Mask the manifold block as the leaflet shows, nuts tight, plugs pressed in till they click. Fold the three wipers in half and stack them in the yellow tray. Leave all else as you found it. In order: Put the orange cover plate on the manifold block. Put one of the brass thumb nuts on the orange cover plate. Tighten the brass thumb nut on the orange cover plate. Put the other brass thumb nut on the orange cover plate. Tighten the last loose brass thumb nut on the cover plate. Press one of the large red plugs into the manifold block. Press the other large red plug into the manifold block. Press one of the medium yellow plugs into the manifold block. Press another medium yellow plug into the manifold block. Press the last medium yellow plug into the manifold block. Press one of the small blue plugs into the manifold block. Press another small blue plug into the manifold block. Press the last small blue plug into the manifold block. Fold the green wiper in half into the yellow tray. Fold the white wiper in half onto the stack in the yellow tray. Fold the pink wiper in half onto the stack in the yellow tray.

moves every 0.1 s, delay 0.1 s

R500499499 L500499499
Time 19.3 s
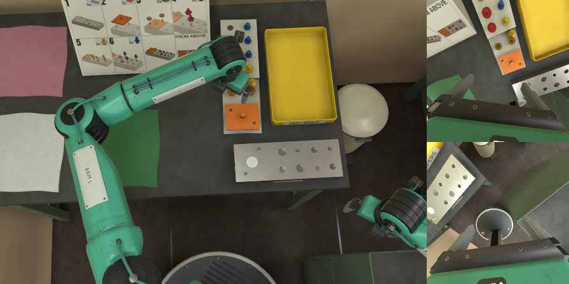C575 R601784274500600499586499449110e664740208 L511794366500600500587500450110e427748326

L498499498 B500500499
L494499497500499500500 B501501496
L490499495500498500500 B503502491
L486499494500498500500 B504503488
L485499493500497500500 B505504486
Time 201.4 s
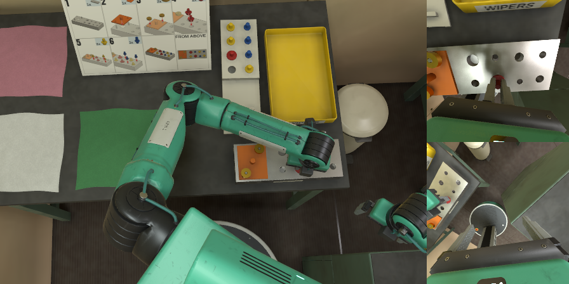C575 R607783272500600499582499443110e666738202 L568830319500600500598500482012e482782351

L499503499
L499502499
L499501499
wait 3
L499500499
L499499499
L499498499
hold
hold
L499498499500500500516
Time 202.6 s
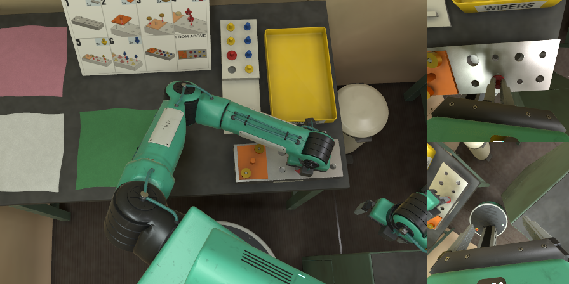C575 R607783272500600499582499443110e666738202 L568830319500600500598500482012e482782351

hold
hold
hold
hold
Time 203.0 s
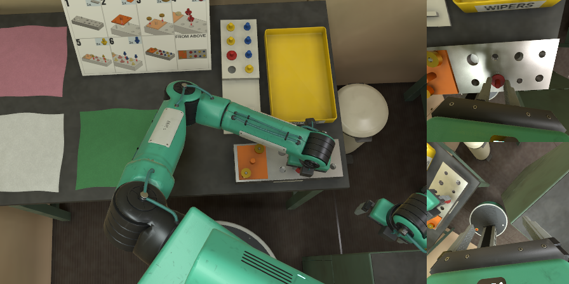C575 R607783272500600499582499443110e666738202 L568830319500600500598500482028e482782351

hold
L499494500
L499487500
L498477501
L497470504
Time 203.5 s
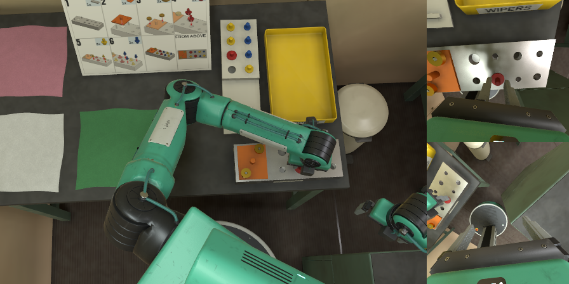C575 R607783272500600499582499443110e666738202 L568824319500600500598500482028e483781352

L494474510500495499500
L490484516500490499500
L487493521500485500500
L486498524500483500500
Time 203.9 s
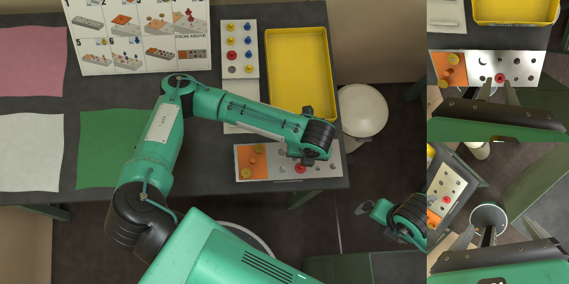C575 R607783272500600499582499443110e666738202 L565816326501600500600499496028e478778355

L485500526500482500500e480497505
L484500527500481500500
L484500528500482500500
L484501528500482500500
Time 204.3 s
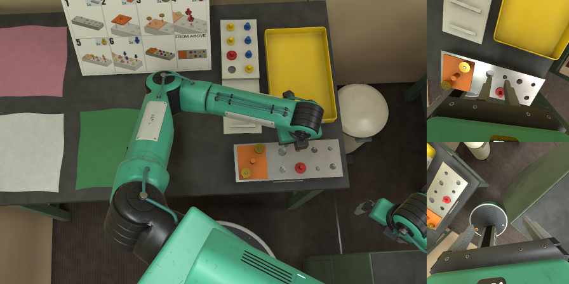C575 R607783272500600499582499443110e666738202 L558817338501600500597499524028e469777356

L484501528500482500500
L485501527500482500500
L485501527500481500500
L484501528500481500500
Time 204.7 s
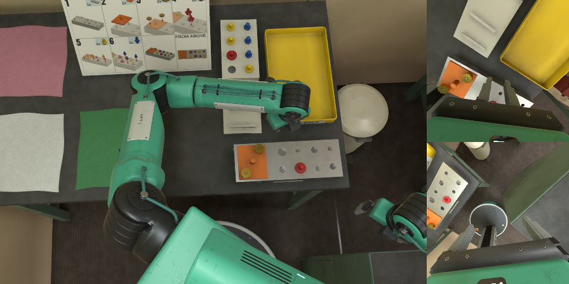C575 R607783272500600499582499443110e666738202 L552817350501600500587500550028e460777357

L484500528500482500500
L485500527500482500500e487494502
L485501527500482501500
L485500527500482500500
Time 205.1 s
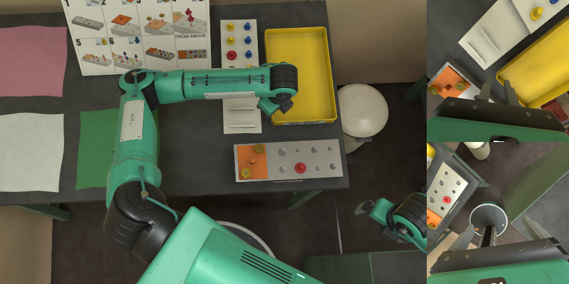C575 R607783272500600499582499443110e666738202 L546818363500600499569500572028e454775357

L484501527500482500500
L484500528501482500500
L485500528501482500500
L485500527500482500500
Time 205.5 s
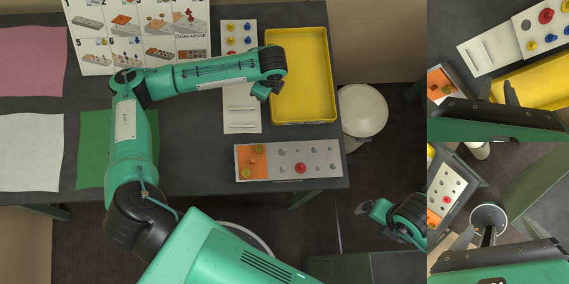C575 R607783272500600499582499443110e666738202 L539818375501600500547500589028e448775357

L485501527500482500500
L485501527500482500500
L485501525500482500500
L486500524500482500500
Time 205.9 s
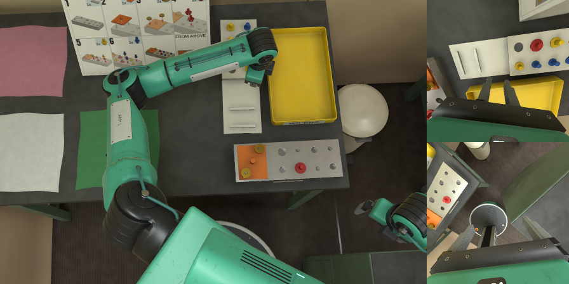C575 R607783272500600499582499443110e666738202 L532819387501600499520501598028e445774356

L485500526501486500500e497494503
L483500529501491500500
L479500534500495500500
L477502537
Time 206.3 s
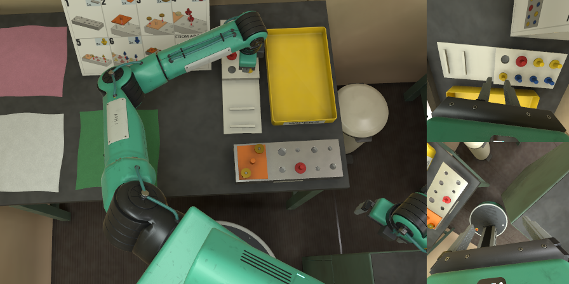C575 R607783272500600499582499443110e666738202 L525819401501600499505501600028e443772357

L478511535
L482521529
L489529517
L497531505
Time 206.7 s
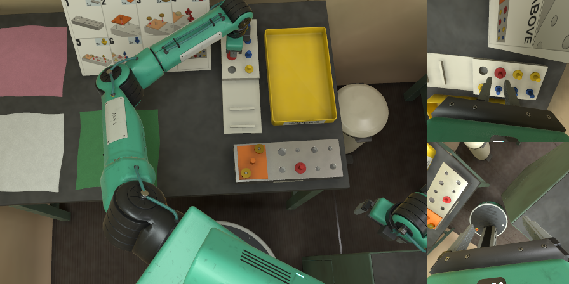C575 R607783272500600499582499443110e666738202 L517828414501600499504501600028e443772357

L500525499
L500515498
L500506499
hold
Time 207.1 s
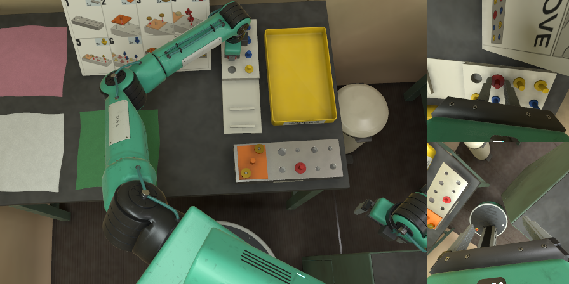C575 R607783272500600499582499443110e666738202 L517835414501600500505500600027e444775356

hold
hold
L500501499500500500472
hold
hold
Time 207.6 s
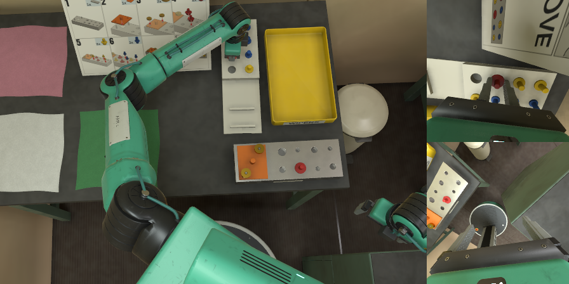C575 R607783272500600499582499443110e666738202 L517835414501600500505500600012e445775356

hold
hold
hold
L499496498e500496502
L499488499
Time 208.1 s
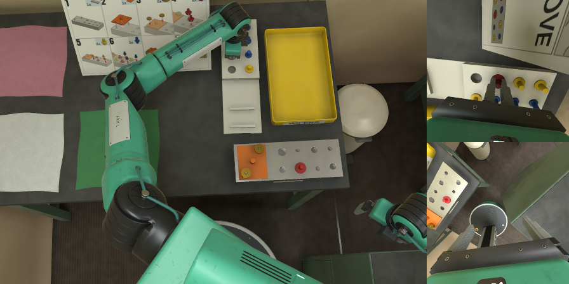C575 R607783272500600499582499443110e666738202 L517835413500600500505500600012e444774356

L499476500
L500467498
L502460492
L506460485500500501500
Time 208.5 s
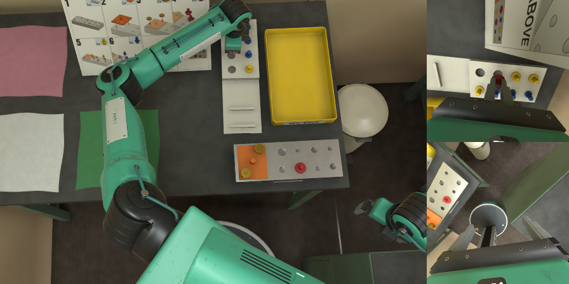C575 R607783272500600499582499443110e666738202 L518822412501600500505500600012e442770358

L511472473
L516487462e500502499
L517496460500503500500e502505498
L517498463500507500500e504506498
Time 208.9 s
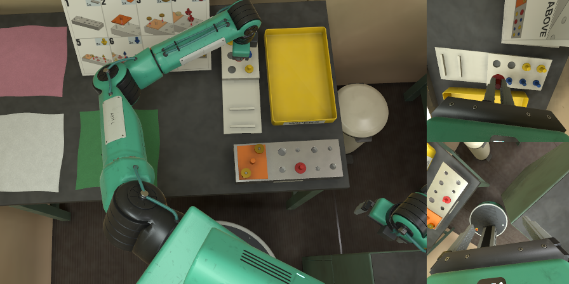C575 R607783272500600499582499443110e666738202 L524815399500600501506499600012e441770358

L516499465499512500500e506505499
L515500466499516500500
L516500465500518500500
L517499464500518500500
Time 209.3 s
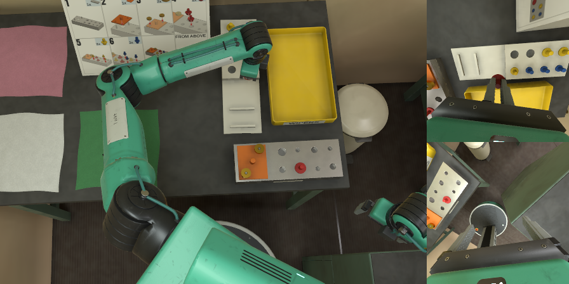C575 R607783272500600499582499443110e666738202 L531815383500600500528500596012e443772357

L517499463500518500500
L516499463500518500500
L516500463499518500500
L517499463499518499500
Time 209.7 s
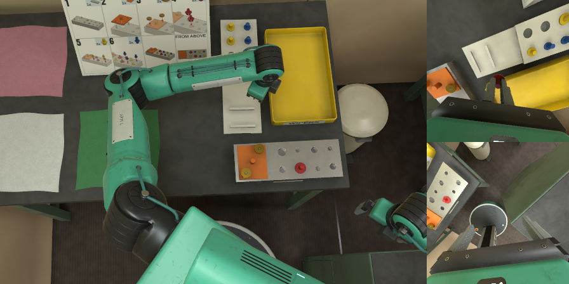C575 R607783272500600499582499443110e666738202 L539815367500600500554500584012e448775357

L517499463500518500500e517503501
L517499463500518500500e519502501
L517499464500518500500
L516499464500518500500
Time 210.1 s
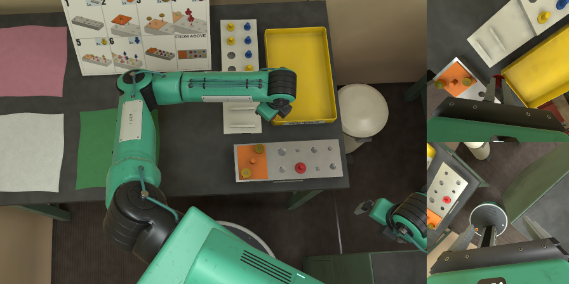C575 R607783272500600499582499443110e666738202 L547815351500600500575500566012e456777356

L516499463500518500500
L516499464499518500500
L512502470499514500500e519496503
L508504476500509499500e513491506
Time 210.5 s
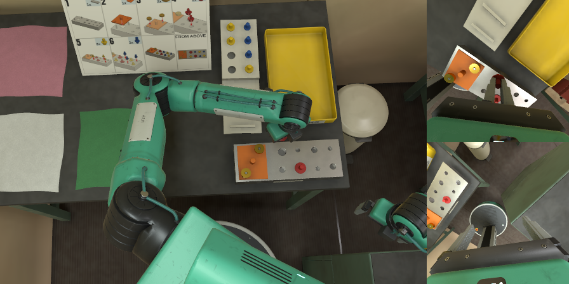C575 R607784272500600499582499443110e666738202 L554815337499600500589501545012e465778356

L504505482500505499500e508495503
L500506488
L499504494
hold
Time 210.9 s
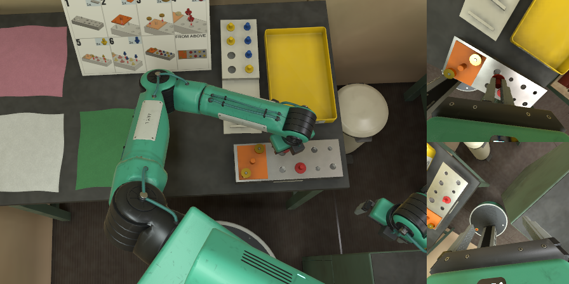C575 R607783272500600499582499443110e666738202 L555818331500600500591500541012e467777357

hold
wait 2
L498500500
L498501500
L499503499
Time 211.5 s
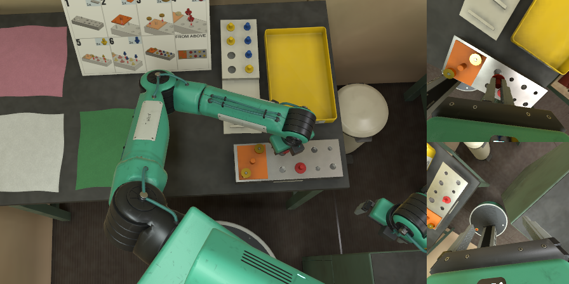C575 R607783272500600499582499443110e666738202 L555818331500600500591500541012e467777357

L499504500
L499504500
L499505500
L499505500
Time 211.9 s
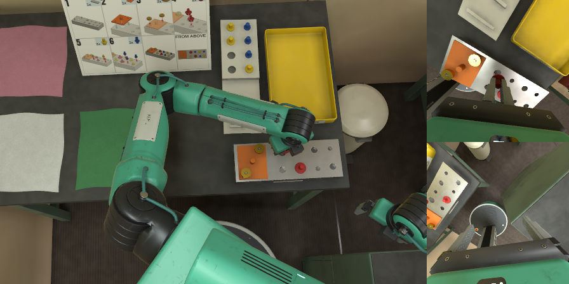C575 R607783272500600499582499443110e666738202 L555820331500600500591500541012e467778356

L499505500
L499505499
L499505499
L499504500
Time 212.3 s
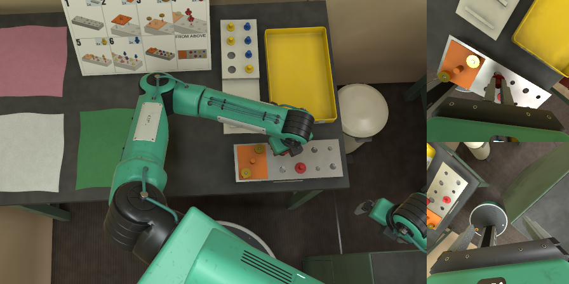C575 R607783272500600499582499443110e666738202 L555823331500600500591500541012e466779355

L499504500
L499505500
L499505500
L499505499
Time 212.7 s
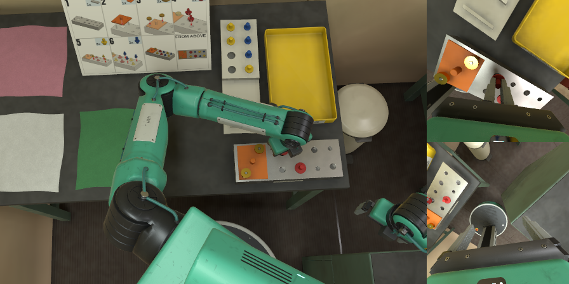C575 R607783272500600499582499443110e666738202 L555825332500600500591500541012e466780355

L499505499
L499505499
L499504500
L499504500
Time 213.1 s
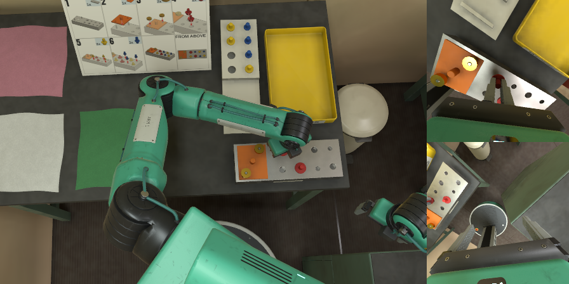C575 R607783272500600499582499443110e666738202 L555828331500600500591500541012e466781354

L499505500
L499498500
hold
hold
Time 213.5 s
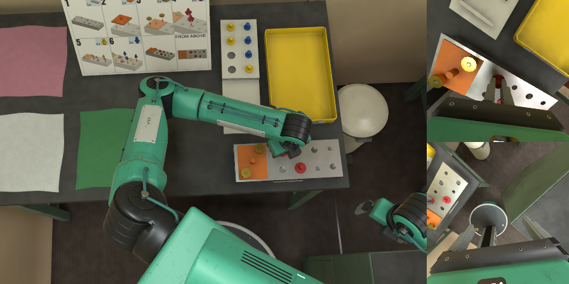C575 R607784272500600499582499443110e666738202 L555828331500600500591500541012e466781354

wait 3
L499500500
L499502500
L499505499
L499507499
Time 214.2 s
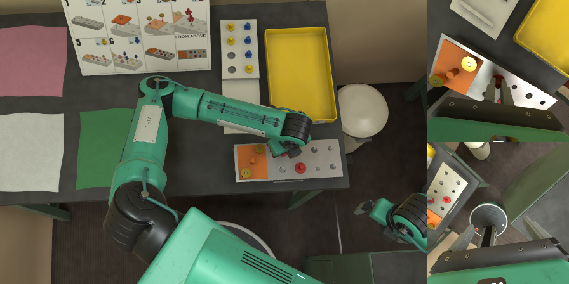C575 R607783272500600499582499443110e666738202 L555829331500600500591500541012e466781354

L499506500
L499507500
L499508500
L499508500
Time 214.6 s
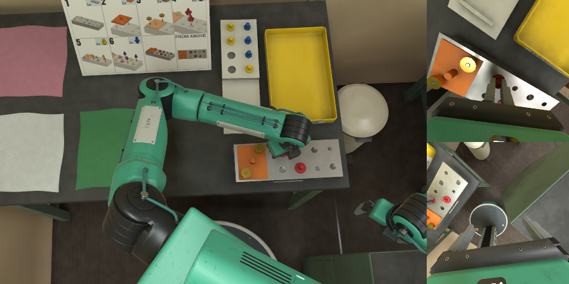C575 R607783271500600499582499443110e666738202 L555830331500600500591500541012e466782353

hold
L499508500
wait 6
L499502500
L499504500
L499503500
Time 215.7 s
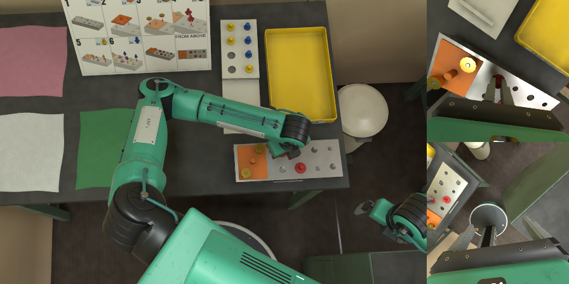C575 R607783272500600499582499443110e666738202 L555830331500600500591500541012e466782353

L499502500
L499500500
hold
L499499500
hold
hold
L499498500
L499497500
hold
hold
L499499499
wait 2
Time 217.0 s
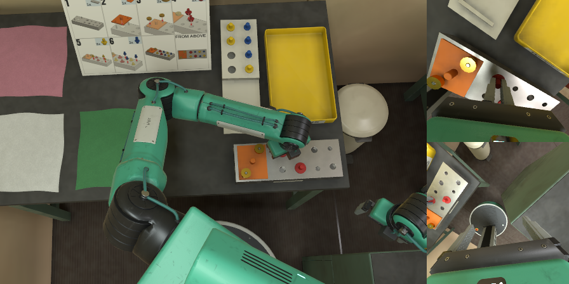C575 R607783272500600499582499443110e666738202 L555830331500600500591500541012e465782353

hold
L499499499500500500516
hold
hold
hold
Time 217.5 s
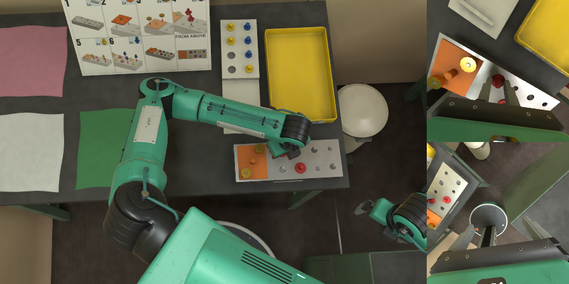C575 R607783272500600499582499443110e666738202 L555830331500600500591500541028e466782353

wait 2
L499493500
L499485501
L499475502
L497469505
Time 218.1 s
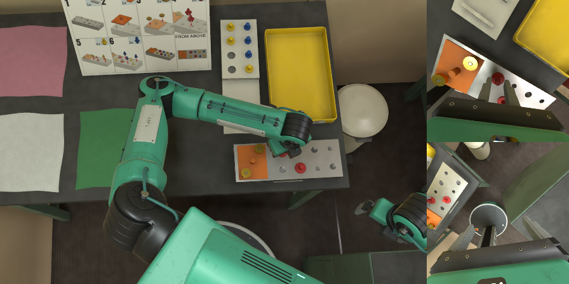C575 R607783272500600499582499443110e666738202 L555824332500600500591500541028e466780355

L492474519
L488484535
L485493544
L484499546e479485507
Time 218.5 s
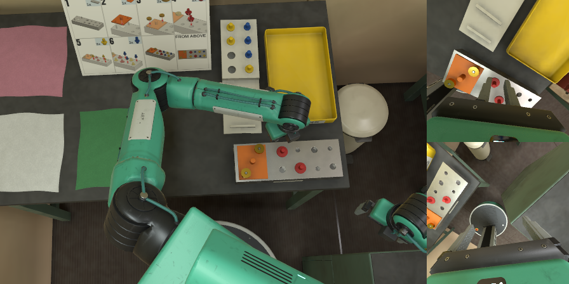C575 R607783272500600499582499443110e666738202 L551816345500600500591500541028e460774358

L484501547500499500500e481486506
L484502547e483489504
L484502546e486491503
L485501546e489491503
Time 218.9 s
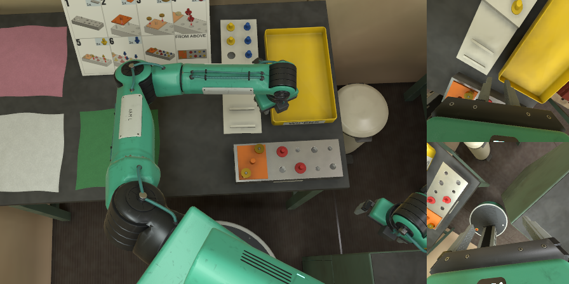C575 R607783272500600499582499443110e666738202 L544817366500600500591500542028e452769360

L485501546e491491503
L484502546e493491503
L483502546
L483503545
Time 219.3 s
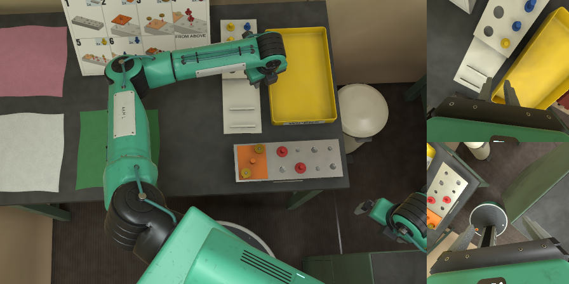C575 R607783272500600499582499443110e666738202 L537818387500600499591500542028e448765362

L483510541
L485519534
L491528519
L497532505
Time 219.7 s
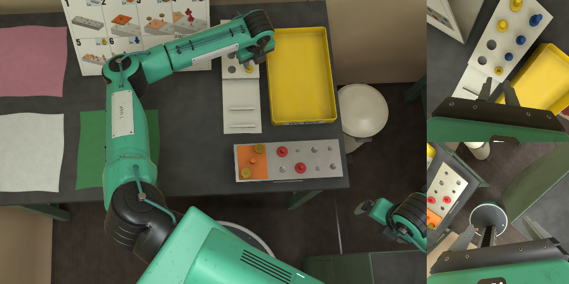C575 R607783272500600499582499443110e666738202 L531826401500600499591500542028e448766361

L499526499
L499516499
L500507498
hold
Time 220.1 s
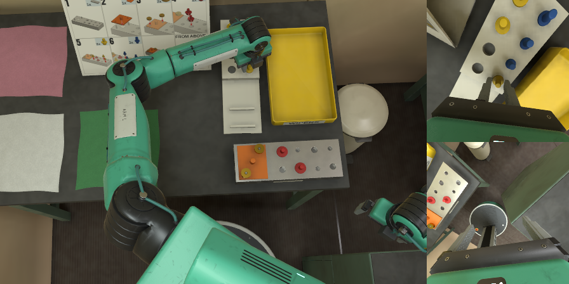C575 R607783272500600499582499443110e666738202 L531835401500600500591500542028e449769360

L500499499
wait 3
L500498499
L501498498
hold
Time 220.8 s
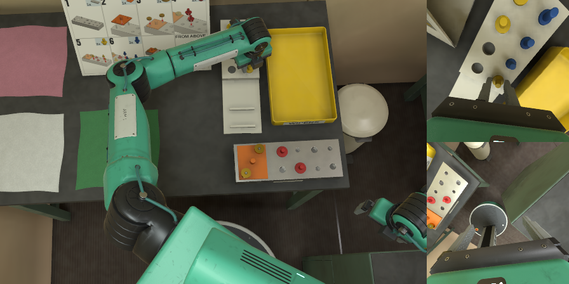C575 R607783272500600499582499443110e666738202 L531834401500600500591500542028e449769360

hold
hold
L499499500500500500472
hold
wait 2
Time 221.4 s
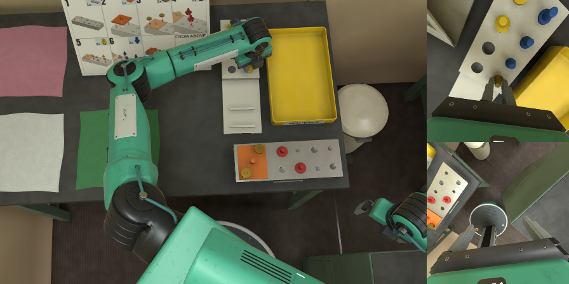C575 R607783272500600499582499443110e666738202 L531834401500600500591500542012e449769360

hold
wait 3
L499494499
L499487499e500493503
L499478499e499489505
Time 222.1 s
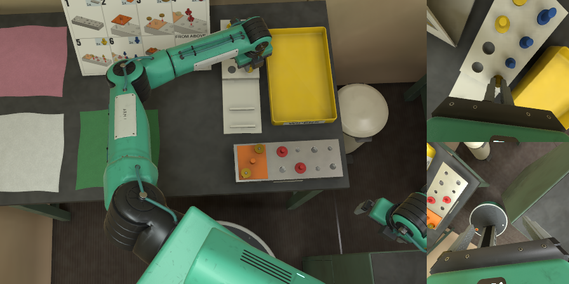C575 R607783272500600499582499443110e666738202 L531832401500600500591500542012e448768360

L500469498
L504463494
L509463487
L516473476
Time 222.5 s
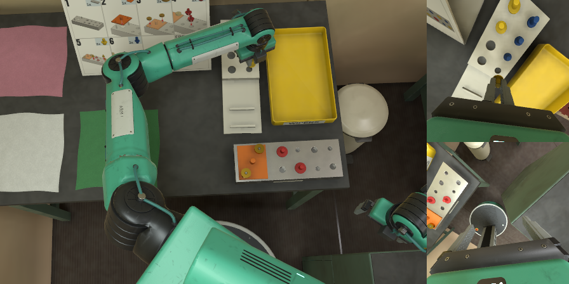C575 R607783272500600499582499443110e666738202 L533817399500600500591500542012e448763362

L523486468
L526495464
L527499463500501500500e520505500
L527500463500504500500
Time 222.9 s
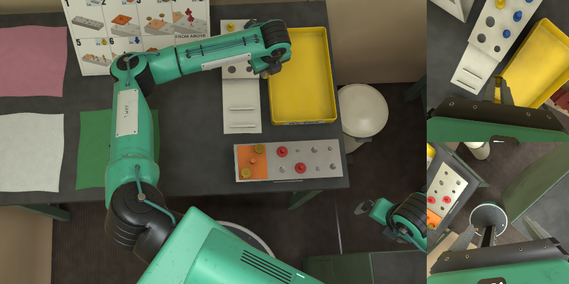C575 R607783272500600499582499443110e666738202 L545814384500600500591500542012e454765362

L528498464500506499500
L527499464500506500500
L527499465500506500500
L528499464500506500500
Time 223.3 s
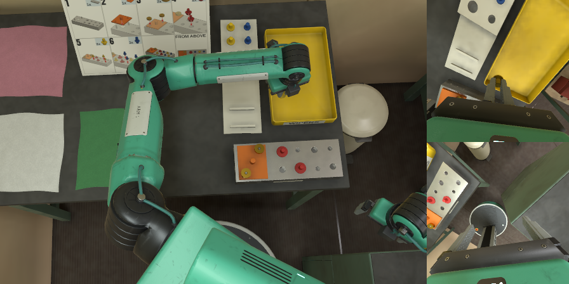C575 R607783272500600499582499443110e666738202 L557814368500600500594500533012e465768361

L527499464500506500500
L527499464500506500500e530503496
L527499464500506499500e530503495
L527499465499506499500e531504493
